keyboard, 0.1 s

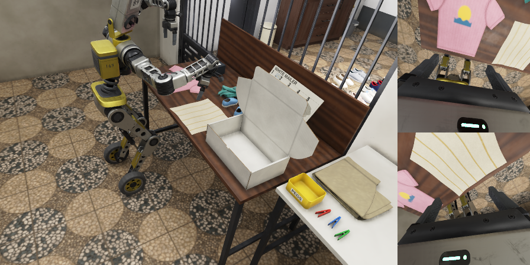R 70 847 1361, -23 96 14, -3 14 -99, 110. L -125 714 1731, 0 100 0, 52 0 -85, 110. Base. Camera 1824, 5 64 76, 100 -8 0

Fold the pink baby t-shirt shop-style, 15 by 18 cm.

R> a5 f18 w12 e2 j3
